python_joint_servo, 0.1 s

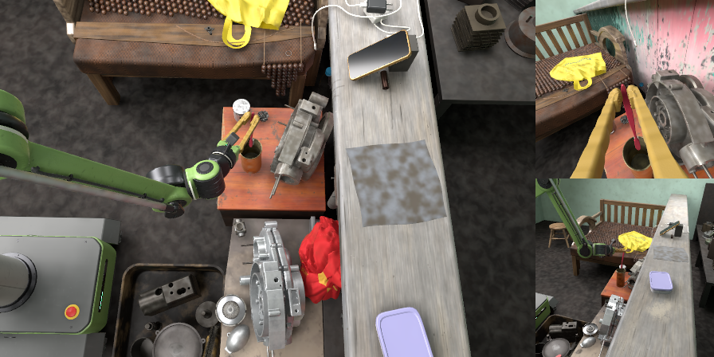R joints -18 59 155 65 51 105, 828 437 605, 39 86 -34, 91 -41 1, 9. Torso joints 38. Camera 874 -123 1648, 0 34 -94, 100 1 1
arm.servo_j([-0.307, 1.034, 2.711, 1.130, 0.883, 1.835])
arm.gripper.move(0.009)
torso.move(0.038)

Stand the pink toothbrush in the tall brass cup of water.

arm.servo_j([-0.312, 1.072, 2.736, 1.126, 0.880, 1.839])
arm.gripper.move(0.000)
